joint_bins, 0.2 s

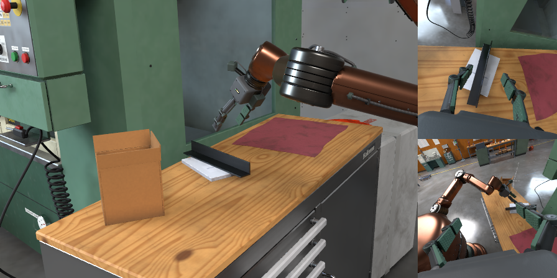R joints 90 61 -24 81 -50 88 -30, 507 -99 495, 2 88 -47, 100 -1 3, 138. L joints 104 76 -91 111 72 -55 -121, 753 255 158, 63 -10 -77, -16 -99 0, 80. Torso joints 320. Camera -146 1268 539, 66 -68 -30, -73 -69 -4

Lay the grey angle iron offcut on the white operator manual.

done
